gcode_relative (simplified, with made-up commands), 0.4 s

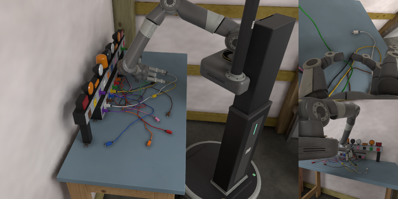R 491 245 913, 26 -73 -63, -88 -44 15, 21, tips 0 -23 158, 30 119 162, 0 21 160, -30 124 157. Base. Camera -620 1119 1778, 63 -50 -60, -62 -78 0

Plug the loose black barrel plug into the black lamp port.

G91 G1 X-20.5 Y3.3 Z-16.5 A0.3 B0.4 C-10.2 S20.8
